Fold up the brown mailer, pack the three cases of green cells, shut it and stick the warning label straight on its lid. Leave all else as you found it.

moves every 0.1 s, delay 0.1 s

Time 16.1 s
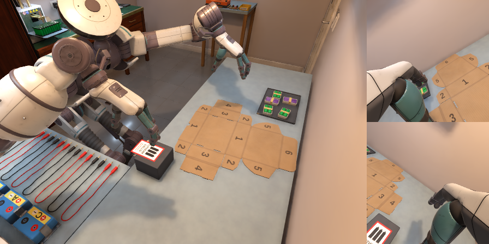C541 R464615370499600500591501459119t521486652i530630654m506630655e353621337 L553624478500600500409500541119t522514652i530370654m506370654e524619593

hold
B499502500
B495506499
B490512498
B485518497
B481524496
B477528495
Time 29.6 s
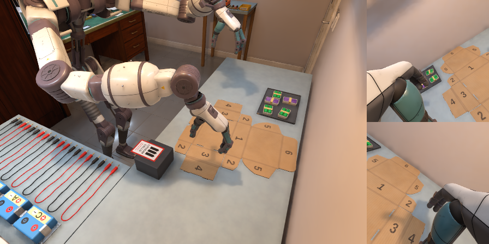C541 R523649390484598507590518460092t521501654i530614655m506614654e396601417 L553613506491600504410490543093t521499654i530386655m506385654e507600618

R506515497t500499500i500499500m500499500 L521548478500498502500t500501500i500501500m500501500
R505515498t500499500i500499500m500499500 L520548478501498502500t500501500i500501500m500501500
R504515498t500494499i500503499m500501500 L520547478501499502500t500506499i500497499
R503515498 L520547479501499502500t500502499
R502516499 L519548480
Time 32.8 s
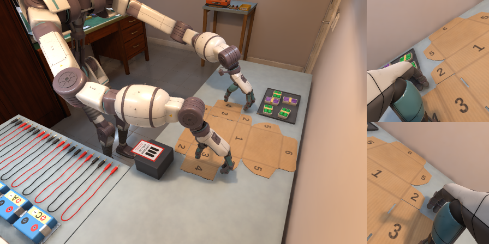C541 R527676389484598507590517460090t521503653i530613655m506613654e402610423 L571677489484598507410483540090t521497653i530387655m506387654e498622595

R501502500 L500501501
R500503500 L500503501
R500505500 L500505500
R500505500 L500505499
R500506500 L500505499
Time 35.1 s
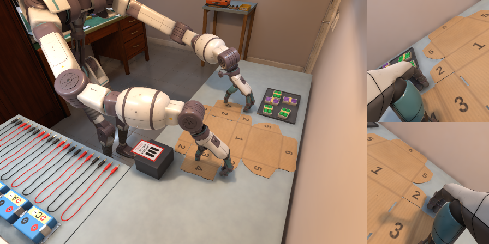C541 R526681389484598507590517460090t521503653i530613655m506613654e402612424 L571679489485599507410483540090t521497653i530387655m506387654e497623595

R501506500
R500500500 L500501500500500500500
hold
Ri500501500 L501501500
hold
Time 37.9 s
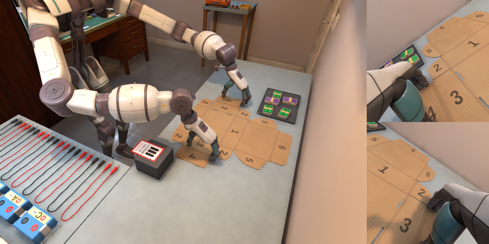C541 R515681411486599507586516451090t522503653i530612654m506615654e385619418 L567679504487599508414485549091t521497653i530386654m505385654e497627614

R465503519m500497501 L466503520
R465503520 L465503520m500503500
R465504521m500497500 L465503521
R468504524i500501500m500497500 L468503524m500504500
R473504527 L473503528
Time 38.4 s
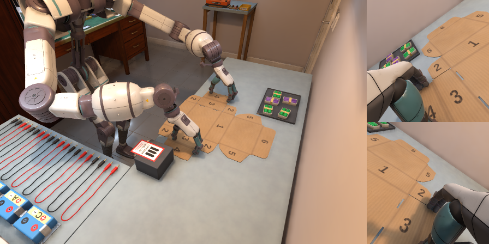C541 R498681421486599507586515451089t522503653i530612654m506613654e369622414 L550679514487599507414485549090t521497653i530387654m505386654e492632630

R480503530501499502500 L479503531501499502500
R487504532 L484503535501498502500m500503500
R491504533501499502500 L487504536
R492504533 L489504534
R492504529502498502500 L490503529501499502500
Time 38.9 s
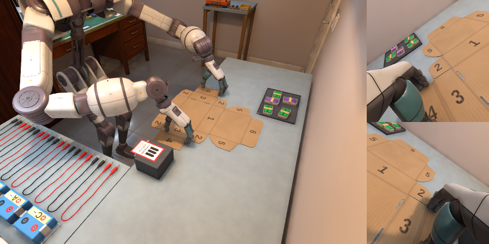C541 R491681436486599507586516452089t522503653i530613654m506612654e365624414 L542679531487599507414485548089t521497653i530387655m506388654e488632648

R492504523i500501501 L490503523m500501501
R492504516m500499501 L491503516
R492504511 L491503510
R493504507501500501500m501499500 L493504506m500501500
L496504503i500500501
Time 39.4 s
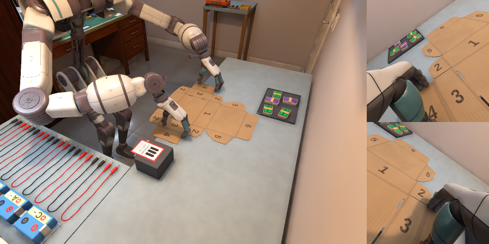C541 R488680444486599507587516453090t522503653i530614655m505614655e363625414 L537679538487599507413485547090t521497653i530387654m506387655e485631656

hold
hold
Ri500499499
R500496502501499502500t500503500m500496500 L501497500t500496500i500501499m500504500
R502483502501498502500t500506500i500496500m500493500 L503486499501499502500t500493500i500504499m500507500
R502475504501495500500t500509500i500493500m500491500 L507478497499498503500t500490500i500507499m500510500
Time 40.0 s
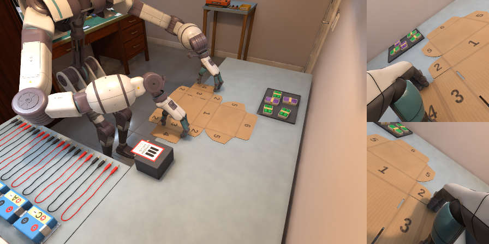C541 R487679444485599508587517454088t522504653i530613654m506612655e364625414 L537678539486599508413484547087t522495653i530387655m506388654e486630656

R499480510501490499500t500511500i500490500m500502500 L511478494497496504500t500489500i500510500m500511500
R494492518501485499500t500510500i500489500 L515487493495494506500t500496500i500511500m500505500
R493497521501482498500t499500500i500499500m500498500 L519492492493492508500t500497500i500506500m500505500
R493499522501481498500t500506499i500496500m500490499e492495496 L521496492492491509500t500498500i500505500m500503500
R493500523501480498500t500499500m500497500 L521498491492491509500t500497500i500502500
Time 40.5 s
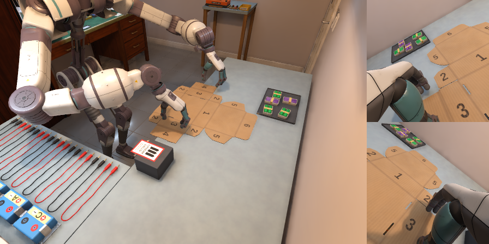C541 R486672451486599505596515475070t521515654i530603655m506608655e361622412 L544670535476597498411478540065t522486653i530400654m506400655e488629651

R493499523501480498500t500503500i500495500m500498500 L520498491492491508500t500499500m500501500
R492499523501481498500m500497500 L520498491492491508500t500494500i500505500m500502500
R492499522501481498500m500495500 L520498491492490509500t499500500i500500501m500501500e503502489
R492500523501481498500m500495500 L520499491492490509500t500499500i500499500m499500500e503501488
R493500523502481498500t500504500i500496500m500499500 L521498491491491508500i500498500m500499500
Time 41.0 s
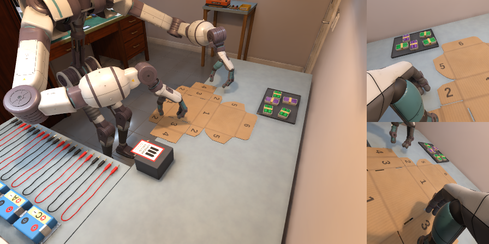C541 R482672463489599501599511509062t521517653i530598655m506601654e359621411 L554669529462590479410468529058t521481653i530403655m506403655e490631644

R493499523502481498500t501513498i500492499m500497499 L520498491491491508500
R492500522501481498500t500500499i500499500m500499500 L520499492492490508500
R492500523501481498500t500496500i500503500 L520498491492490508500
R492499523501481498500 L520498491492491508500
R492499522502480498500 L519499491491491509500
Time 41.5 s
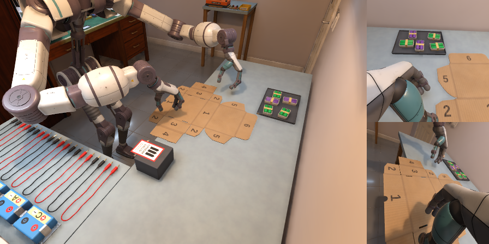C541 R479671475493600500590507542057t521520653i530596654m506599654e359621411 L564667524454579460411458519060t521482653i530402655m506402655e490633637

R493499522501480498500e505498500 L519499491492490509500
R493499522501481498500e507498500 L519499491492490509500
R493499522501481498500 L518499490492491508500
R492500522501481499500 L517502491493491507500
R493501521501482498500 L514503489494493506500
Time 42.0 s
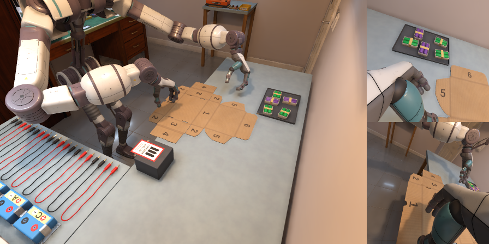C541 R475671486498600499571502571060t521518653i530598654m506599654e362621412 L573666518450564441417446513060t522482653i530402655m506402655e491634628

R493504520501483498500 L510507489496495504500
R494514515501487499500 L504513487497497502500
R497526508501493500500 L501516487
R499530502 L499515489
R501522500
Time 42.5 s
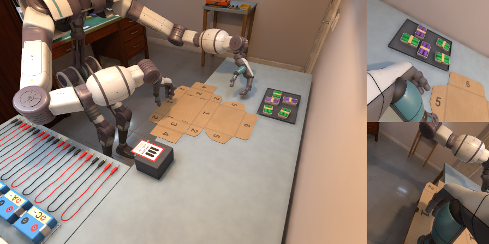C541 R473678494500600500553500585060t521518653i530598654m506599654e364626415 L576671512451558435419443511060t522482653i530402655m506402655e491636621

R502513499500500500500 L500501499
R501512500
R500512500
R501512499
R501509499 L498500495
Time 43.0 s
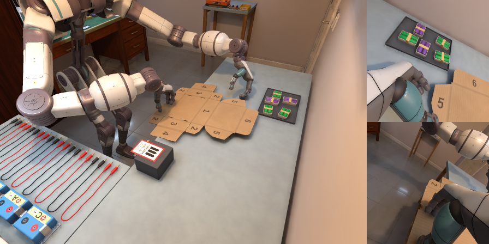C541 R473685494500600500553500585060t521518653i530598654m506598654e364628416 L576672511451558435419443511060t522482653i530402655m506402655e491636621

L494500488
L491500483
L490500481e500500493
R500501500m499500501 L490500481
L491499481
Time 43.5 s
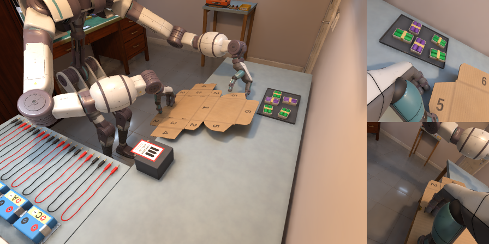C541 R473686493500600500553500585060t521518653i530598654m506599654e364628416 L573672504451558435419443510060t522482653i530402655m506402655e490637618

R500497500 L493501485
R499489500
R499483500 L499500498
R499482501e502490495
R505481499m501500499
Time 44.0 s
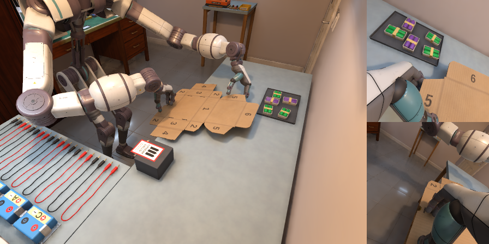C541 R473682493500600500553500585060t521518653i530598654m505599655e364626415 L570672499451558435419443510060t522482653i530402655m506402655e490637616

R516481492
R528485486498500497500
R538490482496500493500
R542496480493500490500
R543499479492500487500
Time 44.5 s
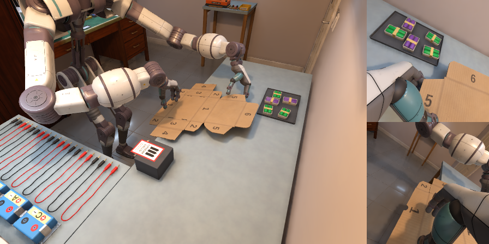C541 R486675487506600496553500585060t521518653i530598654m506598654e372624416 L570672499451558435419443510060t522482653i530402655m506402655e490637616

R540502479492500487500e512500504
R536506482493500488500e510501504
R527512487494500491500
R513519494
R503522498
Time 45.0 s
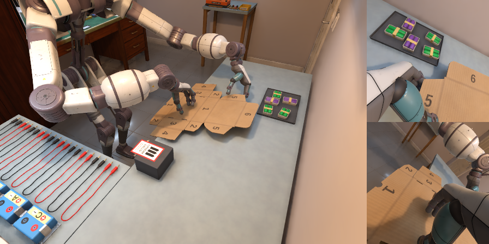C541 R504678478523596485553500585060t521518653i530598654m506598654e377625418 L570672499451558435419443510060t522482653i530402655m506402655e490637616

R499519500
R499515500
R499512499499500500500i501502501
Ri502503501
hold
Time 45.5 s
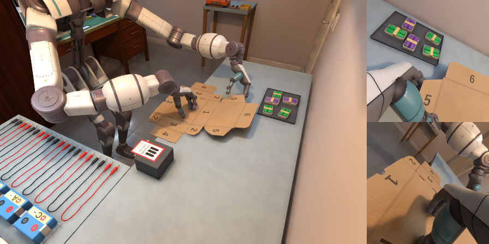C541 R504681478526596486553498585059t521518653i528596654m506598654e376627419 L570672500451558435419443510060t522482653i530401655m506402655e490637616

Ri503504501
R499512499 L497491501500500497500i501501500
L490476502499500490500
Ri503505501 L482464505498500485500
L477462507498500483500i500502500
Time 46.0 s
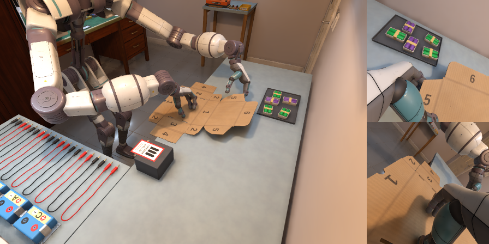C541 R504681478526596486553498585059t522518653i529596654m506598654e376627419 L567666500456561434414450511060t522482653i530401655m506402655e489639624

R499512499498500502500t499500500 L473463509498501484500
Ri503506501 L470467512498501486500e491502539
L467470514498501489500e491500538
L465472516498501494500
Ri503506501 L464476517499501497500
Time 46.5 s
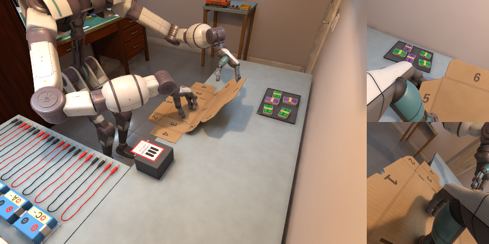C541 R504681478526596486554497584059t521518653i530597654m506598654e376627419 L553649507473569432404474511060t522482653i530401655m506402655e484640643

Ri503506502 L462482518499501497500i501503500
L461488519499501495500
Ri502507501 L461493519499501493500i500503500
Ri502507501 L463498518499501491500m500502500e481501534
L466503517499501490500i499500500
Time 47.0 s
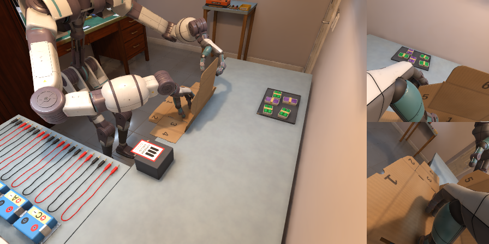C541 R504681478526596487554497584060t521518653i530597655m506598654e375627419 L533641516480570431402484512060t522482653i530403655m506400655e476641659

Ri502507501 L477504512499501493500i500499500m500503499
L494503503499500499500i500498500m500504499
L515500492500500505500
Ri502508501 L533499484501500510500m500504499
L543502479502501511500
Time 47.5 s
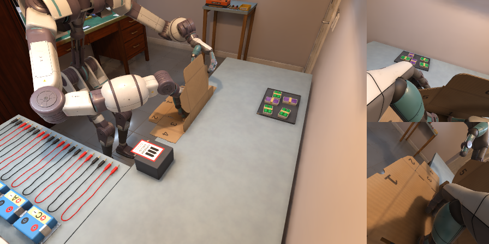C541 R504681478526595486554497584060t521518653i530597655m506598654e375627419 L529641519483570430401489512059t522482653i530402655m506402654e475641660

L545507478502501510500
Ri502508500 L542514480502500508500m500501500
L538521482503500507500e516496469
L532527485505500505500m500500501
L527531488507501504500
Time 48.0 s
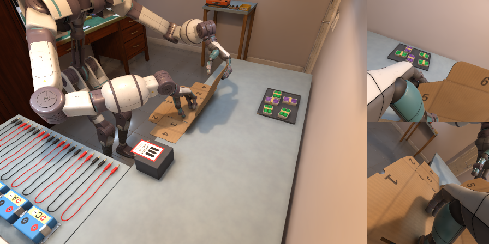C541 R504681478526596487554497584060t521518653i530598654m506598654e375627419 L548647509471569434405473513059t522482653i530402655m506403654e485639642

R499512501 L520533494509503503500m500499501
Rt501500500 L513534500512505502500
Ri503508501 L507532505514507500500m500499500
L502530507516509499500
L498526508517510498500
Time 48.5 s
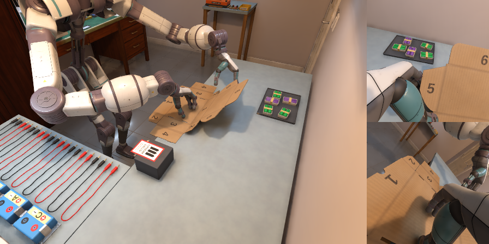C541 R504681478526595486554497584060t521518653i530598654m506598654e375627419 L555664508463579451407466515059t522482653i530402655m506402655e489636634

L495524509517510497500
L496518507513508497500
Ri502508501
L501502501502501500500
hold
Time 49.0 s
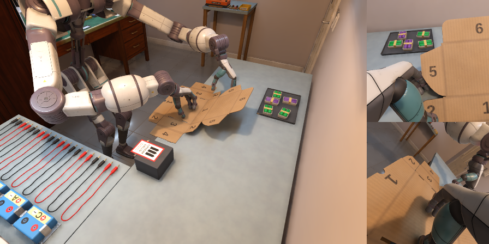C541 R504681478526595486554497584060t522518653i530598655m506598654e375627419 L553672513461588473408466520059t522482653i530402655m506402655e491634631

hold
hold
hold
L503503499
hold
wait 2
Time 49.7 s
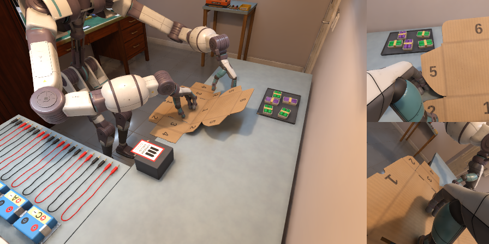C541 R504681478526595486554497584060t522518653i530598655m506598654e375627419 L553672513461588473408466520059t522482653i530402655m506402655e491634631

L494509502506503499500
L486515505510505498500
Ri502509501 L478512508507505498500e499499510
L474504512501504500500
L474498515493503502500
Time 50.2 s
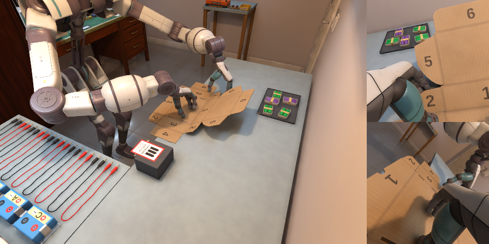C541 R504681477526596487554497584060t522518653i530598655m506598654e375627419 L545676516462591483409466523059t522482653i530402655m506402655e490633635

L475495515487501504500
L475492513484498503500
L473489508484497501500
L472489498487502497500i500502500
L473491488492507493500i500503500
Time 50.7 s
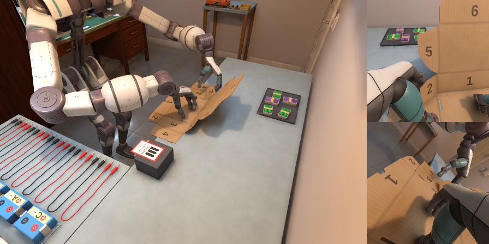C541 R504681478526595486554497584060t522518653i530598655m506598654e375627419 L531671520462584462409472530061t522482653i530399655m506402655e481639653

L478494480496510489500i500504500
L484498476500510486500e502502492
Ri503509500 L489505474504509486500
L493508474508507486500
L496512476511504487500i500501499
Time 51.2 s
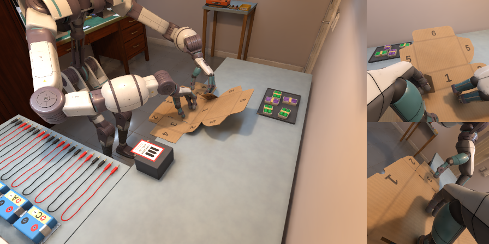C541 R504681478526595486554497584060t522518653i530598654m506598654e375627419 L523671509477592469411492545059t522482653i530403655m506402655e482641647

L498514478513502489500i500500499
Rt499500500 L501516480513501491500
L502515484512501493500
L502511491i500498501
L501503498
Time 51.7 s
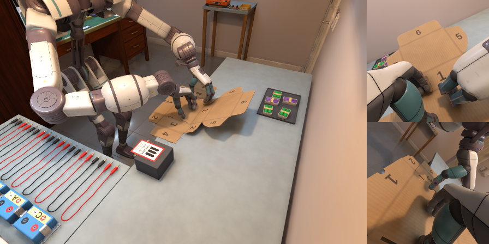C541 R504681477526596486554497584060t521518653i530599654m506598654e375627419 L523677501490599488411497546059t522482653i530403654m506402655e485642632

L498489509496500501500
Ri502508501 L494477518492500502500i500499500
L494470526492502503500i500499500e498488538
Rt500499500 L496469530494504504500e500482539
Ri502508501 L500469535498508505500e503474539
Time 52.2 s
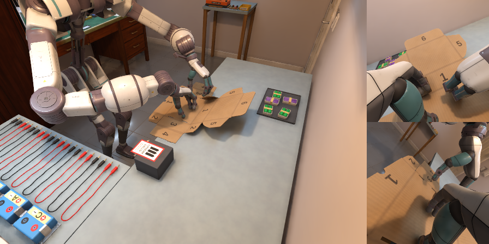C541 R504681478526595486554497584060t521518653i530598654m506598654e375627419 L520666510487597479412499548060t522482653i530402655m506402655e484638646

L501471539501511505500
L499476539502513502500
L494484537501513499500
L486494532498512494500
L481502529496512490500
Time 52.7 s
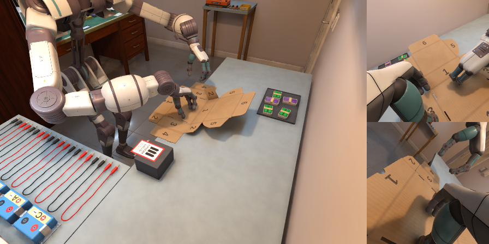C541 R504681478526596486554497584060t521517653i530598654m506598654e375627419 L517655529485597483424500565060t522482653i530402655m506402655e482626666

L478508527495512488500
Rt501500500 L478508527495512487500
Ri503508501 L478508526495512487500
L478509524495511487500
L474514515493508488500
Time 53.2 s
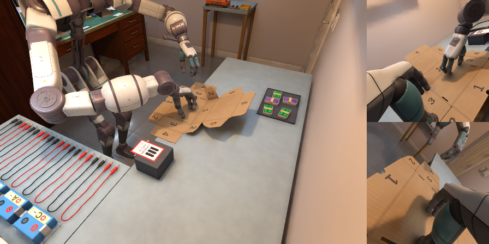C541 R504681478526595486554497584060t521517653i530598654m506598654e375627419 L506658542504597476442522578060t522482653i530402655m506402655e470618689

L470519504491504488500
L468522495489500489500e472520513
L469522489489498490500e471532505
Ri503508501 L470523487489497491500e464544499
L470523486489496491500e453553495
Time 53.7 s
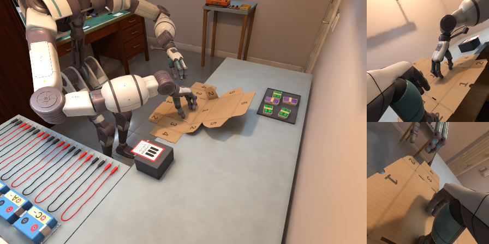C541 R504681478526595486554497584060t522517653i530598655m506598654e375627419 L491668539522589459450546573060t522482653i530402655m506402655e454630696

L471523487489496490500e442557493
Rt499500500 L470523486488496489500e430561489
Ri502508501 L469525486488496489500e416562484
L470524486489496490500e405559478
L472522487489496490500e400550473
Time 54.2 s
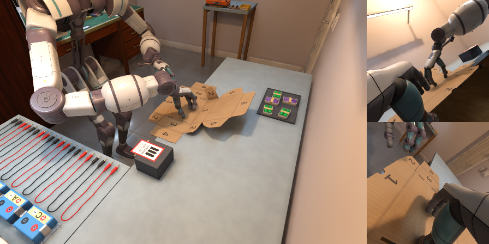C541 R504681478526595486554497584060t521517653i530598655m506598654e375627419 L475678532539573444456568559060t522482653i530402655m506402655e417659690

L475522488490496491500e405539470
Ri502508501 L484515492494498494500e438522478
L495507496e474509489
hold
hold
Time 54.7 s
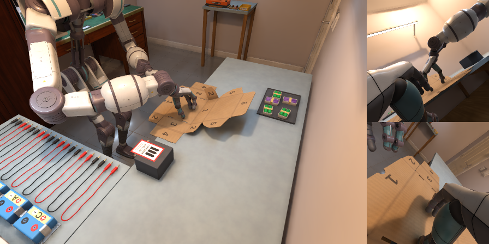C541 R504681478526595486554497584060t521517653i530598655m506598654e375627419 L468683529547564439461577551060t522482653i530402655m506402655e391669682

hold
hold
Le506498502
Le515495506
Le523492509
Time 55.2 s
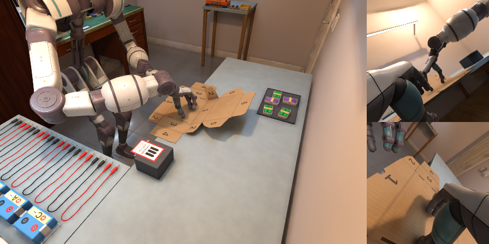C541 R504681478526595486554497584060t521517653i530598655m506598654e375627419 L468683529547564439461577551060t522482653i530402655m506402655e394668683

Le528491510
Ri502509500 Le531490510
Le533489509
Le534487508
L501501500e535487507
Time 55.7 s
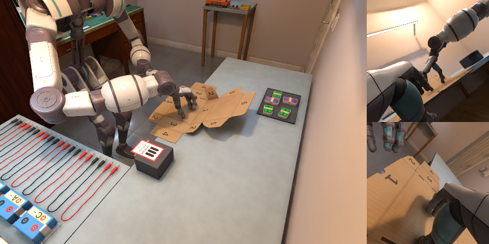C541 R504681478526595486554497584060t521517653i530598655m506598654e375627419 L468683529547564439461577550060t522482653i530402655m506402655e409663687

Le535486506
L501503499t500499500i500501500m500502500e534487504
L501512495497498498500t500495500i500505500m500505500e516498495
L498525490493496494500m500505500e499513485
L495535486490495491500t500495500i500505500m500505500e491522477
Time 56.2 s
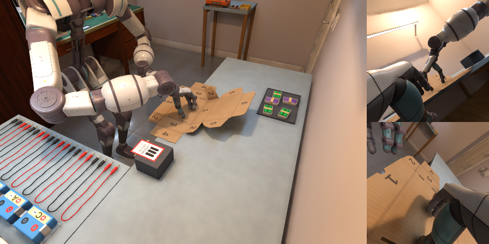C541 R504681478526596486553497584060t521517653i530598654m506598654e375627419 L468688527551559438463581546053t522479653i530405655m506406655e420661686

L496538483488495489500t500501500i500501500m500501500e492526470
Ri503508501 L502534482488496490500t500496499i500503499m500502499e496524467
L510526482491498493500t499500500i500501500m500501500
L519515483496499496500
Ri503508501 L522506486500499500500t500496500i500503500m500502500
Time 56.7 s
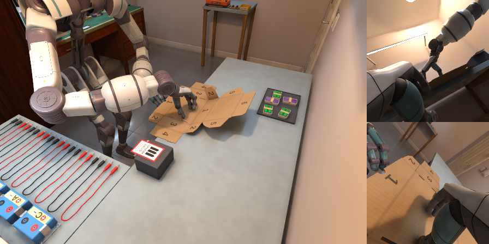C541 R504681478526595486554497584060t521517653i530598655m506598654e375627419 L470701518562539432474592529048t521477653i530408655m506409655e419671672

L520496491504498504500t500499500i500501500m500501500
L512483496508497508500t500499500m500499500
L505475499511497511500
L502474500512497513500m500496500
Ri503507500 L502476499512497513500m500495501e484504499
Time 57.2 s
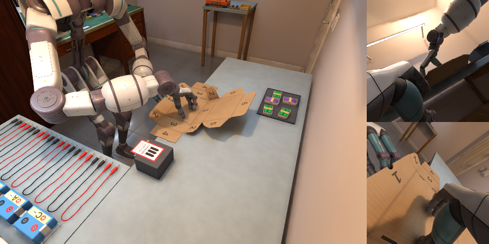C541 R504681477527595486554497584061t521517653i530599655m506598654e375627419 L475694517560555442460583538044t521475653i530409655m506412654e413673671

Ri503506500 L502477498512497513500e502503495
L502479497512496514500m499494501e523500492
Ri503505501 L504482497513496515500
Rt501500500 L506483497514496515500
L507484496514497515500
